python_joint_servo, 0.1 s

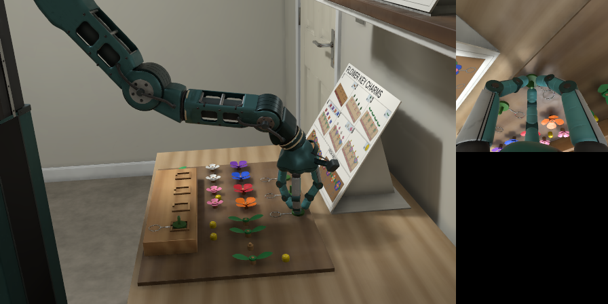R joints -4 32 52 22 -49 145, 609 68 33, 0 0 -100, -87 -50 0, 17, tips 0 -16 153, 15 8 153, -14 8 153. Torso joints 761. Base. Camera 707 -1031 592, -21 91 -36, 98 21 -5
arm.servo_j([-0.070, 0.563, 0.904, 0.380, -0.854, 2.534])
arm.gripper.move(0.017)
arm.move_thumb(0.000, -0.016, 0.153)
arm.move_index(0.015, 0.008, 0.153)
arm.move_middle(-0.014, 0.008, 0.153)
torso.move(0.761)
base.move(0.000, 0.000, 0.000)

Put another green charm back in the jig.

arm.servo_j([-0.071, 0.562, 0.906, 0.379, -0.855, 2.535])
arm.gripper.move(0.013)
arm.move_thumb(0.000, -0.013, 0.153)
arm.move_index(0.012, 0.006, 0.153)
arm.move_middle(-0.011, 0.006, 0.153)
